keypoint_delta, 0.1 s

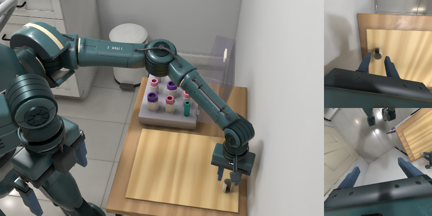R -185 597 391, 0 100 0, 52 0 85, 110. L 195 968 650, -1 100 1, -94 -1 35, 39. Base. Camera 1040, 0 72 70, 100 0 0

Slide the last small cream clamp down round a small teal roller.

R500500500 L501507501 B500500500
